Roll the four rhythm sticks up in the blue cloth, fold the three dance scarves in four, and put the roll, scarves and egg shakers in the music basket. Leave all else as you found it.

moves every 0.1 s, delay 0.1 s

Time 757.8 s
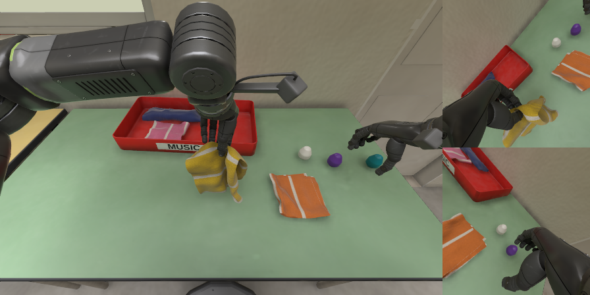C547 R595593326500600500474500596072t515503625i521591626m504590625r487591622l473589609e639555235 L503576314494597478484478404001t515460624i521444625m504445625r488449622l472448609e423534304 E500540

L504518488497490499500
L502514491498492499500
L500509495
hold
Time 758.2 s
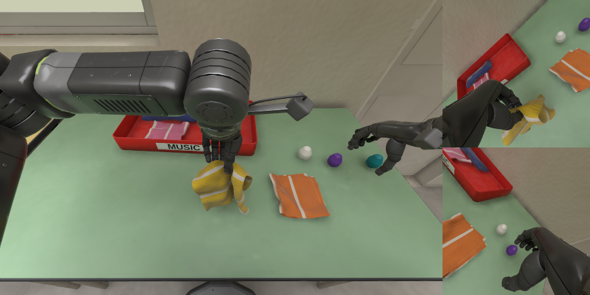C547 R595593326500600500474500596072t515503625i521591626m504590625r487591622l473589609e639555235 L505582310499597475496474403001t515460624i521444625m504445625r488449622l472448609e425536305 E500540

hold
hold
hold
hold
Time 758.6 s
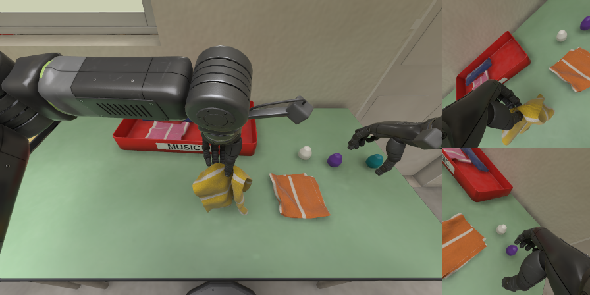C547 R595593326500600500474500596072t515503625i521591626m504590625r487591622l473589609e639555235 L505583310499597474497474403001t515460624i521444625m504445625r488449622l472448609e426536305 E500540

hold
hold
hold
hold
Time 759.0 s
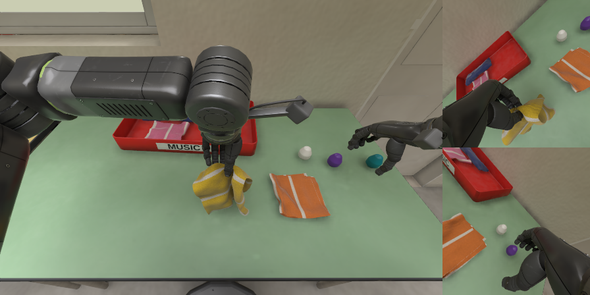C547 R595593326500600500474500596072t515503625i521591626m504590625r487591622l473589609e639555235 L505583310499597474497474403001t515460624i521444625m504445625r488449622l472448609e426536305 E500540

hold
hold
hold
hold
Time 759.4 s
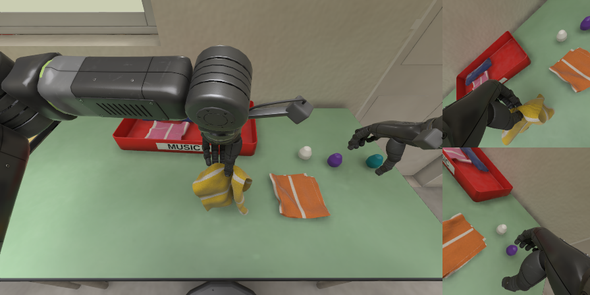C547 R595593326500600500474500596072t515503625i521591626m504590625r487591622l473589609e639555235 L505583310499597474497474403001t515460624i521444625m504445625r488449622l472448609e426536305 E500540

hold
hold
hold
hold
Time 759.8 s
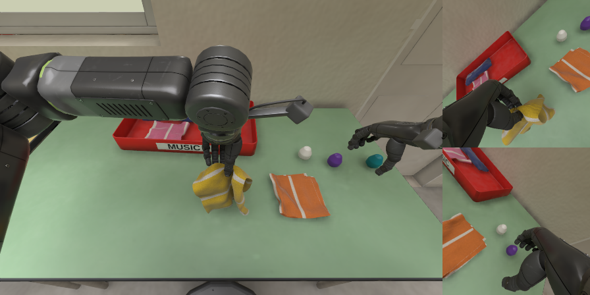C547 R595593326500600500474500596072t515503625i521591626m504590625r487591622l473589609e639555235 L505583310499597474497474403001t515460624i521444625m504445625r488449622l472448609e426536305 E500540

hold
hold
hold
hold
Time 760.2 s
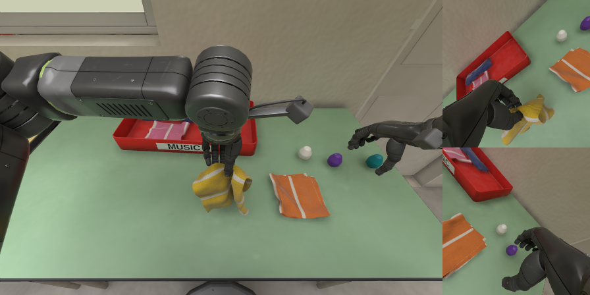C547 R595593326500600500474500596072t515503625i521591626m504590625r487591622l473589609e639555235 L505583310499597474497474403001t515460624i521444625m504445625r488449622l472448609e426536305 E500540

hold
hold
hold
L501503496
L503507492
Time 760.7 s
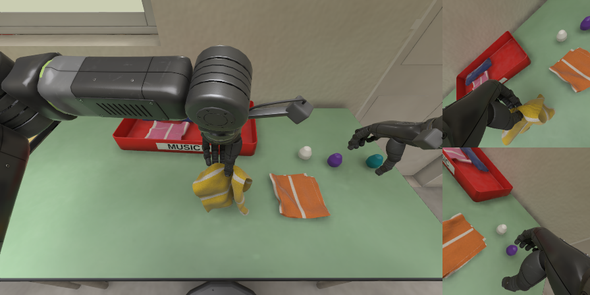C547 R595593326500600500474500596072t515503625i521591626m504590625r487591622l473589609e639555235 L505583309499597474497474403001t515460624i521444625m504445625r488449622l472448609e426536305 E500540

L505510490
L505511490500499500500
L504512492
L502513494
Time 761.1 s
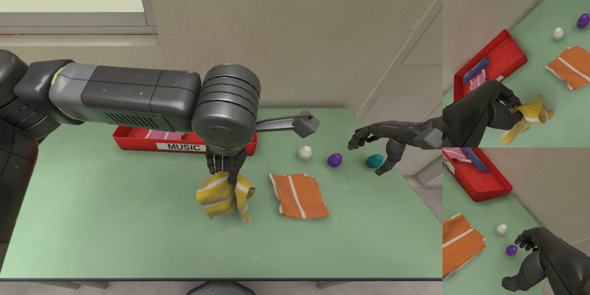C547 R595593326500600500474500596072t515503625i521591626m504590625r487591622l473589609e639555235 L507587306499597474498474403001t515460624i521444625m504445625r488449622l472448609e428537306 E500540

L501512498
L499511502
L498511506
L498511509
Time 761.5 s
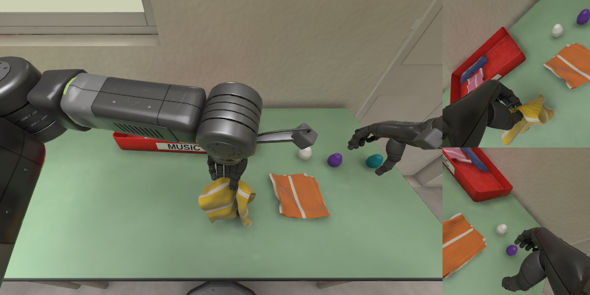C547 R595593326500600500474500596072t515503625i521591626m504590625r487591622l473589609e639555235 L508591306499597474498474403001t515460624i521444625m504445625r488449622l472448609e429540307 E500540

L498510510
L497510512
L496510514
L496511516
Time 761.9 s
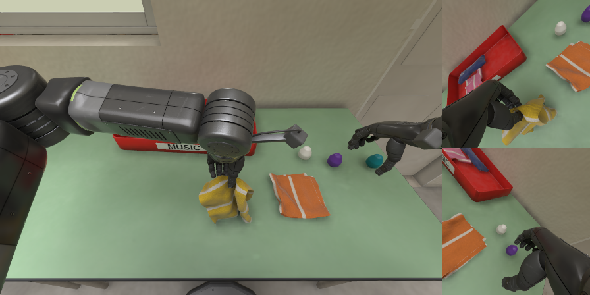C547 R595593326500600500474500596072t515503625i521591626m504590625r487591622l473589609e639555235 L507596310499597474498474403001t515460624i521444625m504445625r488449622l472448609e428543307 E500540

L496511517
L496511518
L497511518
L497511516
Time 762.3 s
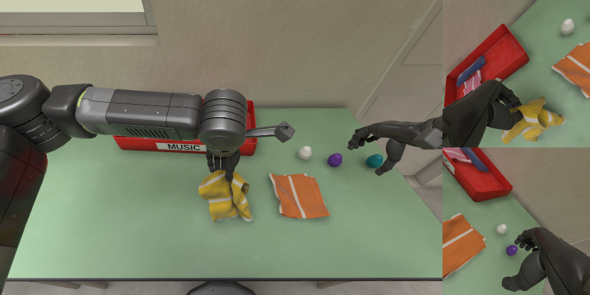C547 R595593326500600500474500596072t515503625i521591626m504590625r487591622l473589609e639555235 L506600317499597474498474404001t515460624i521444625m504445625r488449622l472448609e426546307 E500540

L496512514e498503500
L496513512
L497513511
L497513511
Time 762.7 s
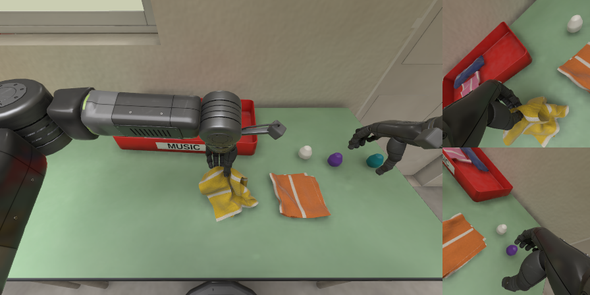C547 R595593326500600500474500596072t515503625i521591626m504590625r487591622l473589609e639555234 L505605323499597474498474404001t515460624i521444625m504445625r488449622l472448609e425548307 E500540

L497514511
L497514510
L498514511
L498513511
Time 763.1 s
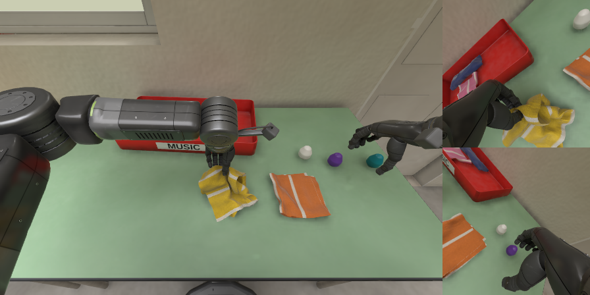C547 R595593326500600500474500596072t515503625i521591626m504590625r487591622l473589609e639555234 L504609327499597474498474403001t515460624i521444625m504445625r488449622l472448609e425551307 E500540

L498514511
L498514511
L498514512
L498513511
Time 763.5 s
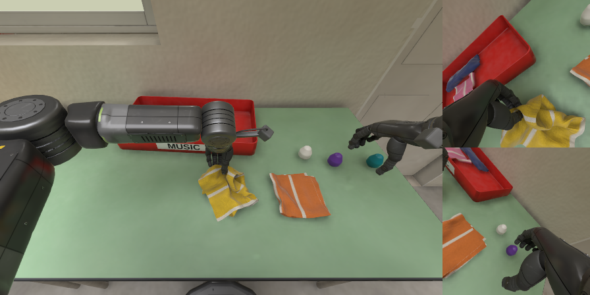C547 R595593326500600500474500596072t515503625i521591626m504590625r487591622l473589609e639555234 L503615332499597474498474404001t515460624i521444625m504445625r488450622l472448609e425554307 E500540

L498513511
L498513510
L498513509
L498512508
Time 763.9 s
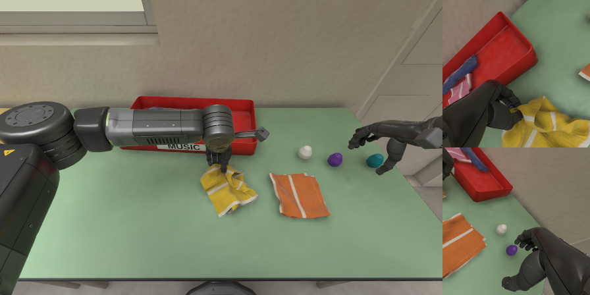C547 R595593326500600500474500596072t515503625i521591626m504590625r487591622l473589609e639555234 L503620337499597474498474404001t515460624i521444625m504445625r488450622l472448609e425557307 E500540

L498510506
L499508505
L499507504e502500500
L499506503
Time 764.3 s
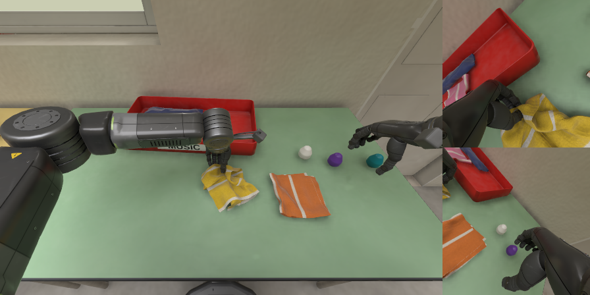C547 R595593326500600500474500596072t515503625i521591626m504590625r487591622l473589609e639555234 L503624340499597474498474403001t515460624i521444625m504445625r488450622l472448609e426560307 E500540

hold
Lt501494498
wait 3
Lt501496499i500503499l500499500
L499500500t501500500i500501500m501500500r500496500l500496500
L499500501t500505500i500497500m500496500r500492500l500492500
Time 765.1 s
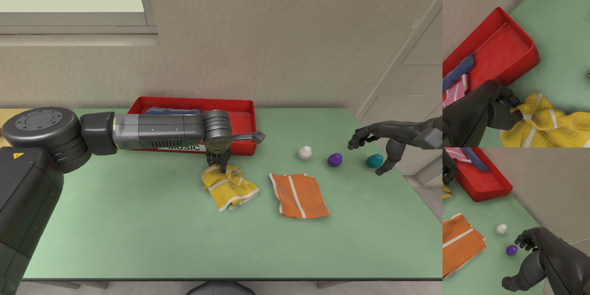C547 R595593326500600500474500596072t515503625i521591626m504590625r487591622l473589609e639555234 L503625340499597474498474403001t515460624i521444625m504445625r488449622l472448609e426560307 E500540

L499499501t500503500i500499500m500498500r500494500l500494500
L500499501t500509500i500493500m500493500r500492499l499491500
L500498501t500503500i500498500m500498500r500497500l500497500
L499498501t500507500i500493500m500494500r500493500l500492500
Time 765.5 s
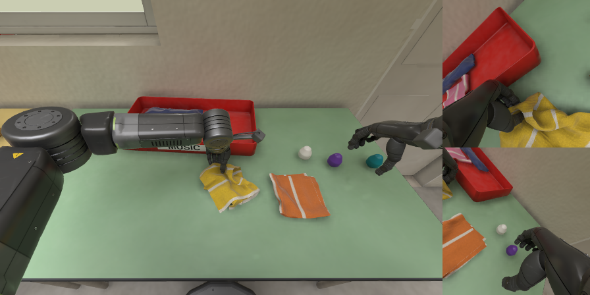C547 R595593326500600500474500596072t515503625i521591626m504590625r487591622l473589609e639555234 L502625341499597474498474403008t515465624i521442625m504442625r488442622l472440609e426560307 E500540

L499498502t500501500i500498500m500499500r500497500l501498500
L499498502t500506500i500493500m500493500r500493500l500493500
L500497502t500501500i500499500m500498500r500498500l500499500
L499495503t500507500i500494500m500493500r500493500l500493500
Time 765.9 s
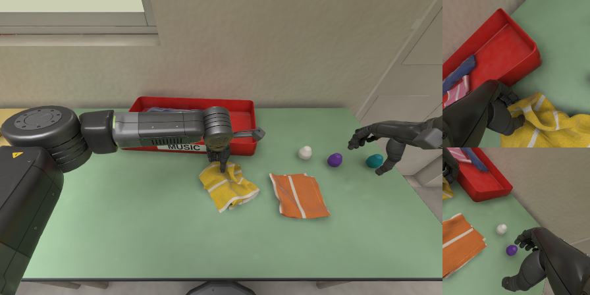C547 R595593326500600500474500596072t515503625i521591626m504590625r487591622l473589609e639555234 L502624342499597474498474403018t515470624i521436625m504437625r488436622l473434609e427559307 E500540

L499493503t500502500i500499500m500499500r500499500l500498500
L499490503t500507500i500493500m500494500r500494500l500493500
L499488502t500501500i500498500m500499500r500499500l500499500
L500486501t500507500i500493500m500493500r500493500l500494500
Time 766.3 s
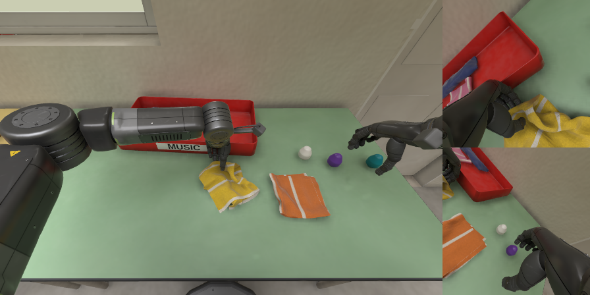C547 R595593326500600500474500596072t515503625i521591626m504590625r487591622l473589609e639555234 L502620343499597474498474403030t515476624i521431626m504431625r488430622l472428609e427557307 E500540

L499484500l500495500
L498483498503503500500
L495483495506507499500
L490483490508509498500
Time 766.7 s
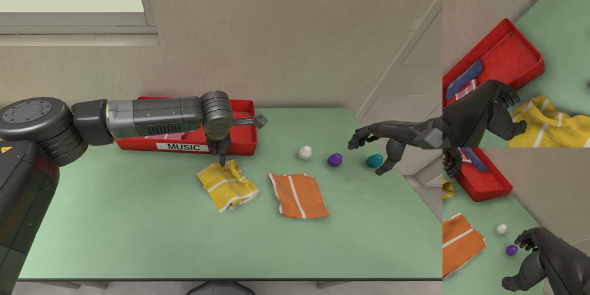C547 R595593326500600500474500596072t515503625i521591626m504590625r487591622l473589609e639555234 L502613343499597477495477403041t515481624i521425626m504425625r488425622l473422609e424554307 E500540

L485483486508510498500e472488491
L482484482508510499500
L480485481507509499500
L482488482506507499500
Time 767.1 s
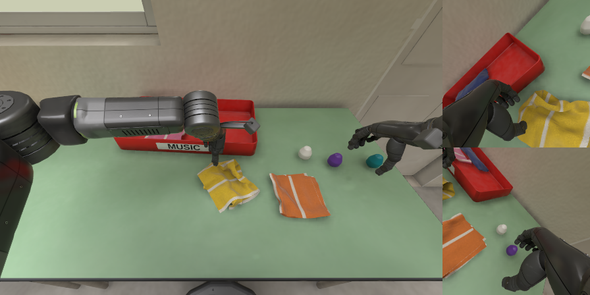C547 R595593326500600500474500596072t515503625i521591626m504590625r487591622l473589609e639555234 L497607339498599487483487402041t515481624i521425626m504425625r488425622l473422609e416551304 E500540

L485491485504505499500
L490495490502503500500
hold
hold
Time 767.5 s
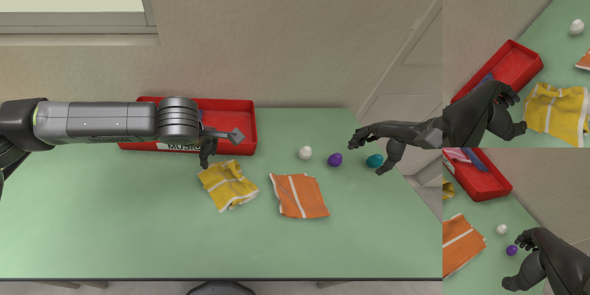C547 R595593326500600500474500596072t515503625i521591626m504590625r487591622l473589609e639555235 L492603333499600494475494403041t515481624i521425626m504425625r488425622l473422609e407549300 E500540

hold
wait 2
L500501500
hold
hold
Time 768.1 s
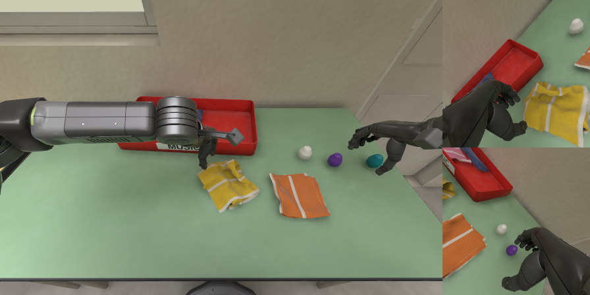C547 R595593326500600500474500596072t515503625i521591626m504590625r487591622l473589609e639555234 L491603333498600493475493403041t515481624i521425626m504425625r488425622l473422609e407549300 E500540

L499501500
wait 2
R489502498500499500500t500501500r500499500l499503499 L492499498501501500500
R478503496500498500500t500506500i500497500m500498500r500498500l499502500 L485498495501501499500
R468504495500497500500t500501500i499500500m500499500 L478497494501501499500
R462505495500497500500t500505500i500497500m500498500r500497500l500499500 L474498492501501499500
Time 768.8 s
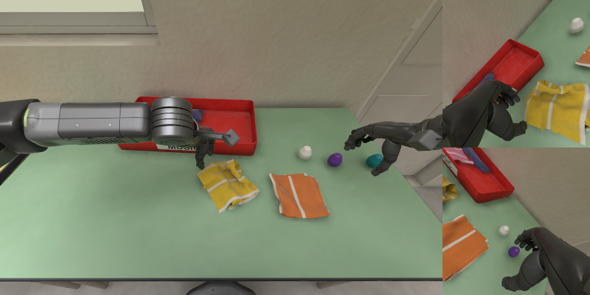C547 R591594326500600500472500596071t515504625i521590626m504590625r487590622l473590609e638555236 L489603333498600494475494403041t515481624i521425626m504425625r488425622l473422609e404549298 E500540

R457507494500497500500t500501500m500498500r500499500 L471498492502502499500e472498480
R454508493500496501500t500502500i500499500m500499500r500496500l500497500 L470497491
R453509492500496501500t500507500i500497500m500497500 L470497491502502500500
R454508493500496501500t500503500i500496500m500495500r500496500l500497500 L472497491502502500500
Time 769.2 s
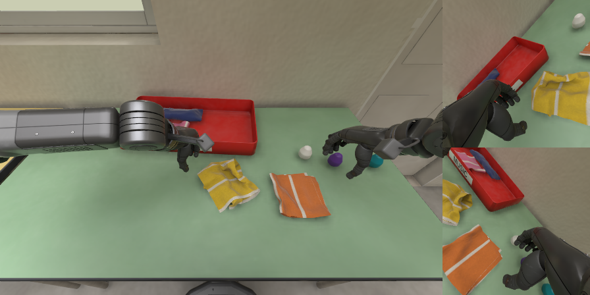C547 R575596323500600500468500595065t515508625i521588626m504588625r487588622l472588609e638553243 L478601329500600496473496404041t515481624i521425626m504425625r488425622l473422609e393549290 E500540

R453508493500496500500i500498500m500499500e490492534 L472499491502502500500
R453509493500496500500t500500499i500499500m500498500l500497500 L473500491502501499500
R453509493500496501500t500500499r500497500 L473500491501501499500
R454511493499497501500t500505500i500497500m500498500r500495500l500497500 L474501491
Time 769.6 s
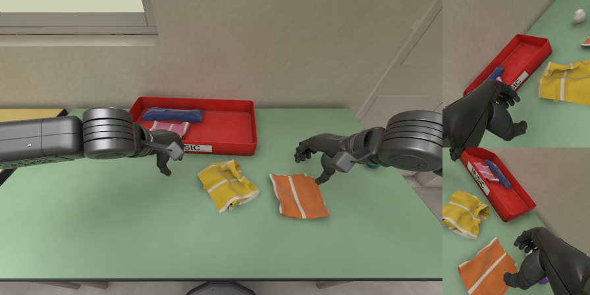C547 R557600321499600500463500593059t515511624i521585626m504585625r487584622l472585609e634552257 L467601326500600500470500405041t515481624i521425626m504425625r488425622l473422609e383550280 E500540

R453509494500497501500t500502501i500498500m500498500r500498500 L474500492500501500500
R452509493500496502500t500505501i500496500m500495500r500496500l500496500e475499542 L474500492500502500500
R453509493500496502500i500495500m500495500e471498541 L474501492
R454510493500496501500t500504500m500495500r500495500l500496500 L475501492500501500500
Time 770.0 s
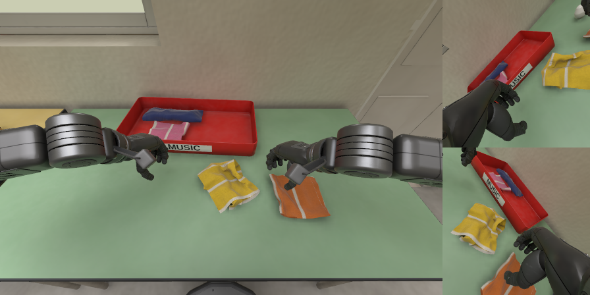C547 R535603317497600499458500591052t515515625i521582626m504581625r487580622l472581609e622551278 L455600322501600500468500405041t515481624i521425626m504425625r488425622l473422609e373552266 E500540

R454510493501496501500i500495500m500495500l500497500 L478500491
R455512493501496502500i500498500m500499500r500495500l500496500 L480501491500501500500
R456514494500496502500t500507499i500496500m500498500 L484501491
R459516495500497501500t500504500i500495500m500496500l500497500e463509529 L489501491500501500500i500501500r500501500l500502500
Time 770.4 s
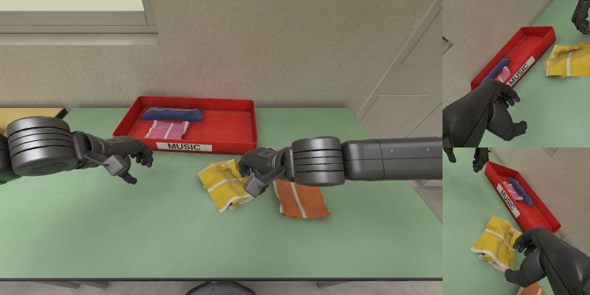C547 R519607315496600499453499588044t515518625i521577626m504577625r487576622l472577609e612553289 L447600319501600500467500405041t515481624i521425626m504425625r488425622l473422609e369553257 E500540

R464519496t500503500i500497500m500498500e465511525 L493502492t501495500i500503500m500501500
R470522496t500506499i500495499m500496499r500499500e469515519 L495503493t500498500i500502500m500502500r500502500l500501500
R478522497t499500500i500499500m500499500e476515513 L497504494t500496500i500502500m500501500l500501500
R484517498t500504500i500497500m500498500 L499503495t500501500i499500500m500501500
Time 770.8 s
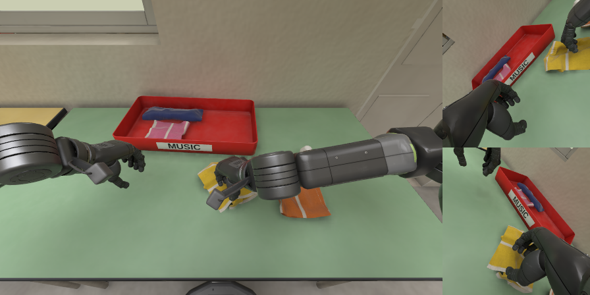C547 R504614313496600499451499587036t515523624i521573625m504574625r487573622l472575609e597558299 L443601316501600500467500406037t515479624i521427626m504426625r488426622l473424609e367554251 E500540

R491511498t500497500i500500501 L500502496i500499500
Rt500498500 Li500499500
Ri500501500m500499500
hold
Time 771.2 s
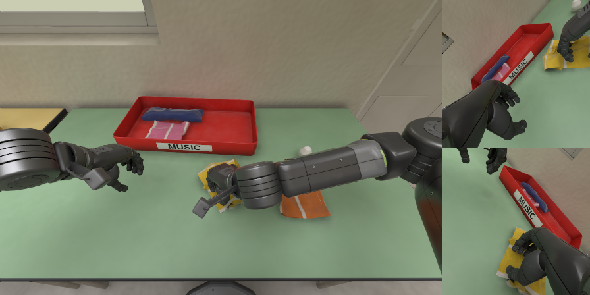C547 R499619313495600499451499587033t515523624i521571626m504572625r487572622l472574609e592561302 L443602315501600500467500406038t515479624i521427626m504427625r488427622l473424609e367554250 E500540

hold
hold
hold
L501501500
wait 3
R501504500 L501500499
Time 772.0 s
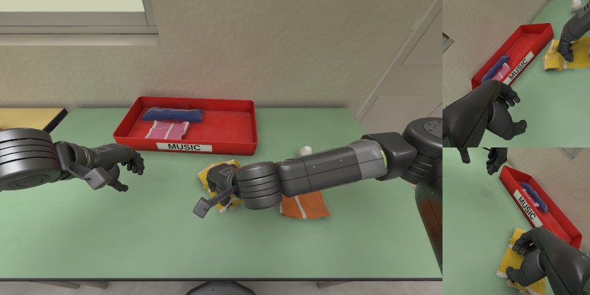C547 R499619313495600499451498587034t515522624i521572626m504571625r487572622l472574609e592561302 L443602315501600500467500406038t515479624i521427626m504427625r488427622l473424609e367554250 E500540

R502507499
R502510499500500501500
R502511498
R502513498
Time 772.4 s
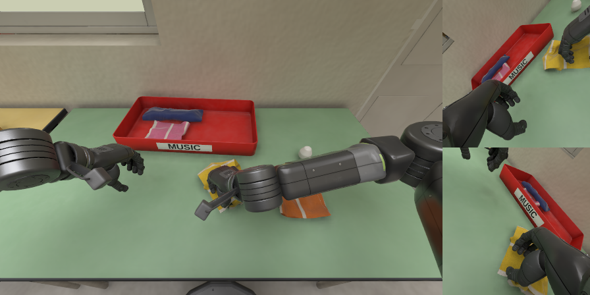C547 R500622313495600499451498587034t515522624i521572626m504571625r487572622l472574609e593563302 L443602315501600500467500406038t515479624i521427626m504427625r488427622l473424609e367554250 E500540

R502513498
R502511499
R502507499
R502504499
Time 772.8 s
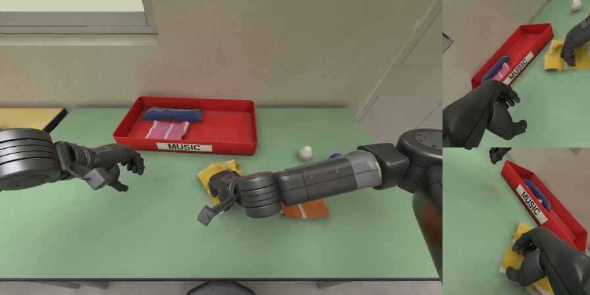C547 R500626312494600499451498587034t515522624i521572626m504571625r487572622l472574609e593566301 L443602315501600500467500406038t515479624i521427626m504427625r488427622l473424609e367554250 E500540

hold
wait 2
R500501500
R500503500
R500504500
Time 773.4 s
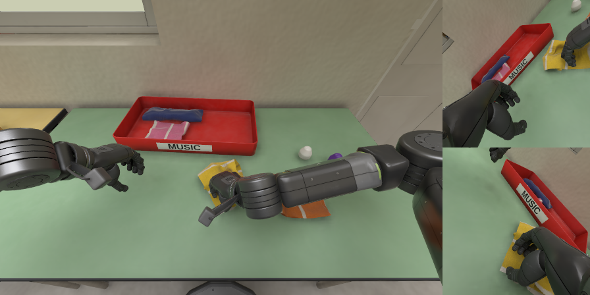C547 R500627312494600499451498587034t515522624i521572626m504571625r487572622l472574609e594567301 L443602315501600500467500406038t515479624i521427626m504427625r488427622l473424609e367554250 E500540

R500505499
R500505499
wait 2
Rr500499499
R501504499m500501501
hold
Rt501501501
Rm499502501r500501501
hold
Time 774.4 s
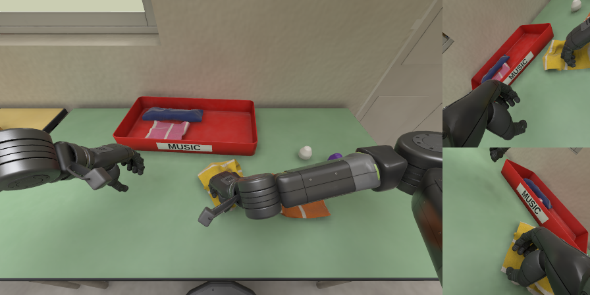C547 R500627312494600499451498587034t515522625i521572626m504571625r487572621l472574609e593568301 L443602315501600500467500406038t515479624i521427626m504427625r488427622l473424609e367554251 E500540

hold
Rt501502500i500498500m500499500r500498500l500498500
R500504500
R500504501500500501500t501503499i500499500r500496500l500496500
R500504502t501507499i500498500m500499500r500494500l500494500
R500504502501500501500t501508498i500497499m500499499
R499503502m500499500
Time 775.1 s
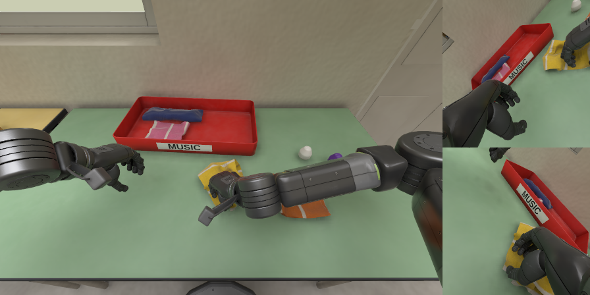C547 R500627313494600499451498587030t515525624i521570626m504570625r487568622l472570609e594568301 L443602315501600500467500406038t515479624i521427626m504427625r488427622l473424609e367554251 E500540

Rt500504499r500498500l500498500
R500503501501500500500i500499500
R500504501
R499504502
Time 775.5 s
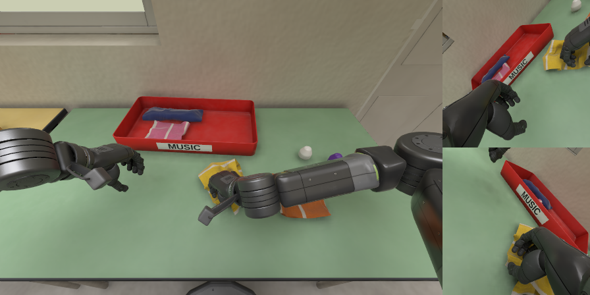C547 R500628313493600500451496587021t516531623i521567625m504567624r487564622l472567609e593568301 L443602315501600500467500406038t515479624i521427626m504427625r488427622l473424609e367554250 E500540

R499504502500500501500m500501500
Ri500499500
Rt500501500l501499500
Rm500500501
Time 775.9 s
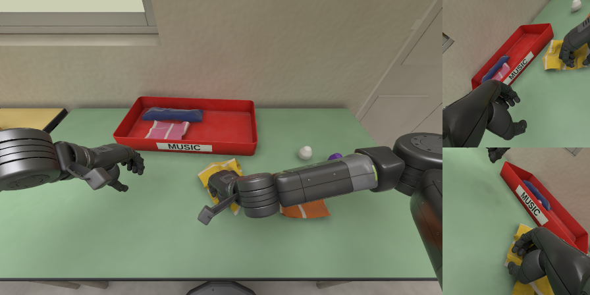C547 R499628314493600501451495587020t516532623i521566625m504567624r487564622l472566609e593568301 L443602315501600500467500406038t515479624i521427626m504427625r488427622l473424609e367554251 E500540

hold
Rt500501500r500499500
R501504500500500500500t500506499i500497499m500499500
R500504500501500500500t500508498i500496499m500499500l500499500
R500503501i500496499m500499500
R500503501t500504499m500499500r500499500
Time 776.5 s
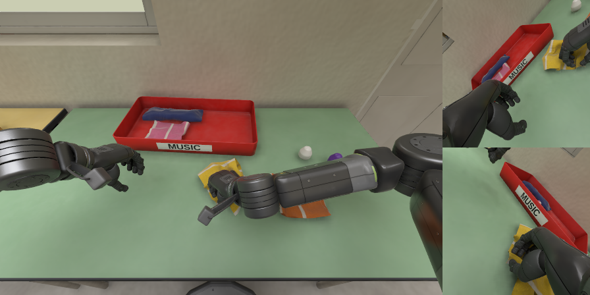C547 R499628314493600502451494587010t516538621i521563624m504565624r488563622l473565609e593569301 L443602315501600500467500406038t515479624i521427626m504427625r488427622l473424609e367554250 E500540

R500503501501500501500t500502500i500498500m500499501l500499500
R500503501r500499500
R500503501501500501500t500502500i500498500m500499501r500499500l500498500
R500504501t500502500i500498500r500499500l500498500
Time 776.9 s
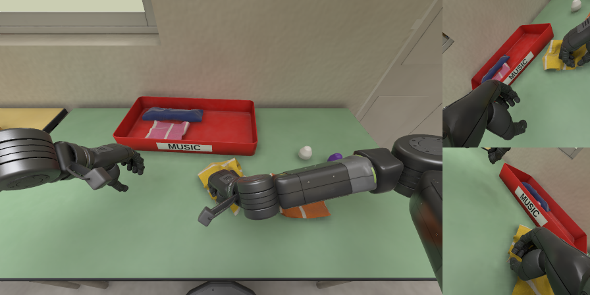C547 R499628315492600504451493587005t516541621i521560624m504562624r488561621l473564609e593569301 L443602315501600500467500406038t515479624i521427626m504427625r488427622l473424609e367554251 E500540

Rt500502500i500498500m500499501r500499500l500498500
Rt500502500i500498500r500499501l500498500
Rt500502500i500498500m500500501r500499501l500498500
Rt500503500i500497500m500499501r500498501l500498500
Rt500503499l500498500
Rt500504499i500497499m500499501r500498500l500498500
R501504499i500496499m500498501r500498500l500498500
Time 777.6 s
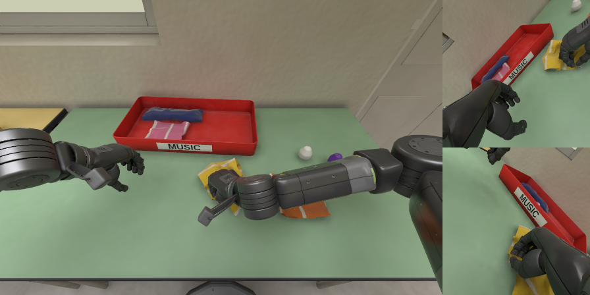C547 R498628316491600505451492587000t516543622i521558624m504559624r488557622l473559609e593570300 L443602315501600500467500406038t515479624i521427626m504427625r488427622l473424609e367554251 E500540

Rt500505498m500498500
R501503499t500506498i500495499
Rr500499500l500499500
Rm500499500
Ri500494498r500499500l500499500
Rt500507497
Rm500498500
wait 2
R501501499r500499500
hold
Rt501507498
hold
Rl500499500
R501501499
Rr500499500
Ri499493498
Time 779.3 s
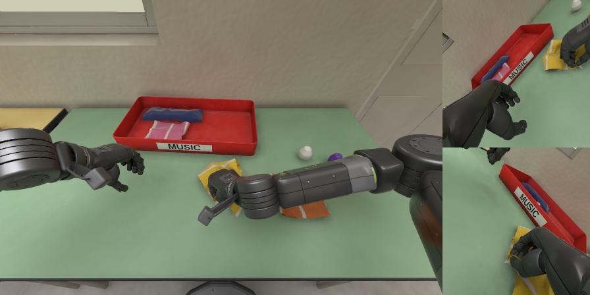C547 R499628315491600504451492587000t516544622i521558625m504557624r488554622l472556609e593569300 L443602315501600500467500406038t515479624i521427626m504427625r488427622l473424609e367554250 E500540

R500501500
R500500500m500498500
R500499500t501508497
R500498500l500499500
R500496500m500497499r500499500
R501494499
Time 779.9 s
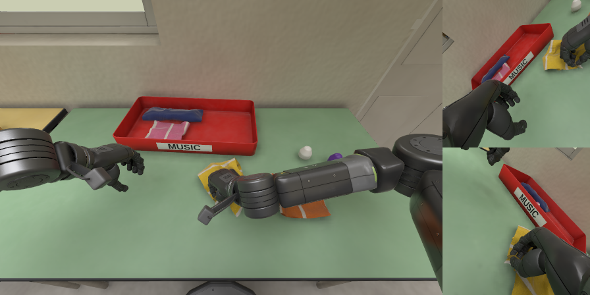C547 R498627315491600504451492587000t515543622i521557625m504557625r488553622l472555609e593569300 L443602315501600500467500406038t515479624i521427626m504427625r488427622l473424609e367554250 E500540

R501493499
R501491500
R500487500
R500483500
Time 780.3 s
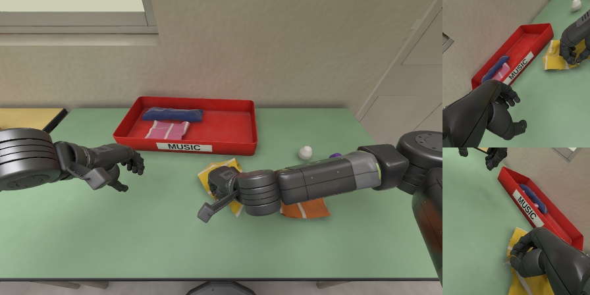C547 R499623315491600504451492587000t515543622i521558625m504557625r488553622l472555609e594567301 L443602315501600500467500406038t515479624i521427626m504427625r488427622l473424609e367554250 E500540

R500482499
R501483499
R503483500e503486500
R505484500e505486499
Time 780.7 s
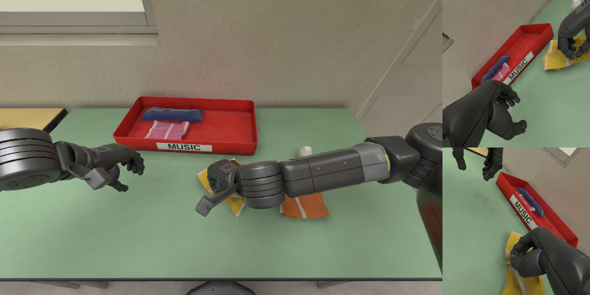C547 R499615315491600504451492587000t515543622i521558625m504557625r488553622l472555609e594562301 L443602315501600500467500406038t515479624i521427626m504427625r488427622l473424609e367554250 E500540

R506486499e507489497
R507488499e508491496
R507491500e508492496
R506494500
